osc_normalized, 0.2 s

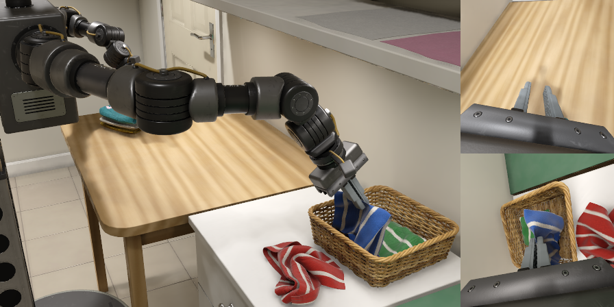R 604 -695 147, 52 -17 -84, -85 -12 -51, 3. L 426 213 122, 33 -61 -72, -94 -12 -33, 26. Camera -36 -1467 691, 37 83 -40, 91 -42 -2

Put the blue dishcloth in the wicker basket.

[0.085, 0.010, -0.088, 0.002, 0.057, -0.008, 1.00, 0.000, 0.000, 0.000, 0.000, 0.000, 0.000, 0.53]
